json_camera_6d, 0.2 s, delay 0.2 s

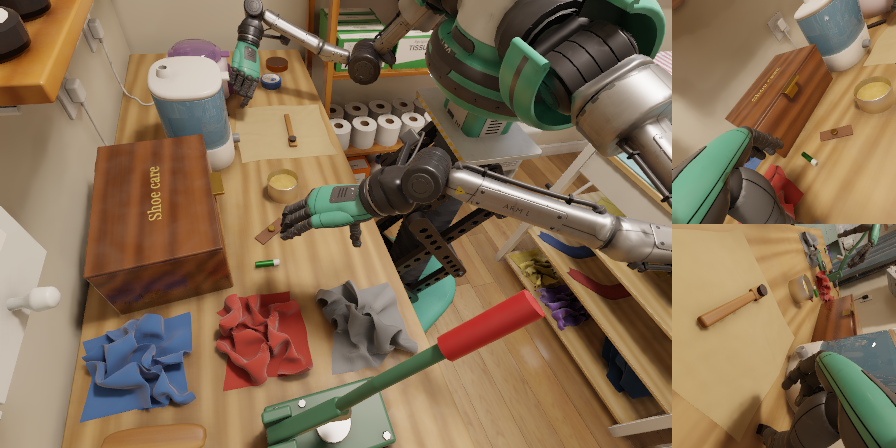R -272 -365 969, -50 63 59, 32 77 -55, 32, tips 15 15 125, 15 80 125, 6 44 74, -10 40 66, -22 39 60. L -21 14 576, -18 60 78, 96 28 1, 96, tips 15 12 123, 21 -106 124, 4 -106 125, -13 -107 122, -28 -104 102. Base. Camera 614, 10 -62 -78
{"right": {"position": [-0.272, -0.365, 0.969], "rotation": [0.805, 0.086, 0.587, 0.320, 0.771, -0.551], "gripper": 0.032, "thumb": [0.015, 0.015, 0.125], "index": [0.015, 0.080, 0.125], "middle": [0.006, 0.044, 0.074], "ring": [-0.010, 0.040, 0.066], "little": [-0.022, 0.039, 0.060]}, "left": {"position": [-0.021, 0.014, 0.576], "rotation": [0.209, -0.753, 0.624, 0.960, 0.279, 0.014], "gripper": 0.096, "thumb": [0.015, 0.012, 0.123], "index": [0.021, -0.106, 0.124], "middle": [0.004, -0.106, 0.125], "ring": [-0.013, -0.107, 0.122], "little": [-0.028, -0.104, 0.102]}, "base": [0.000, 0.000, 0.000]}

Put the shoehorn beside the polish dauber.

{"right": {"position": [-0.277, -0.362, 0.975], "rotation": [0.785, 0.070, 0.616, 0.346, 0.775, -0.529], "gripper": 0.022, "thumb": [0.015, 0.020, 0.125], "index": [0.014, 0.072, 0.125], "middle": [0.006, 0.043, 0.074], "ring": [-0.010, 0.041, 0.066], "little": [-0.021, 0.039, 0.060]}, "left": {"position": [-0.020, 0.014, 0.576], "rotation": [0.209, -0.753, 0.624, 0.960, 0.279, 0.014], "gripper": 0.096, "thumb": [0.015, 0.012, 0.123], "index": [0.021, -0.106, 0.124], "middle": [0.004, -0.106, 0.125], "ring": [-0.013, -0.107, 0.122], "little": [-0.028, -0.104, 0.102]}, "base": [0.000, 0.000, 0.000]}
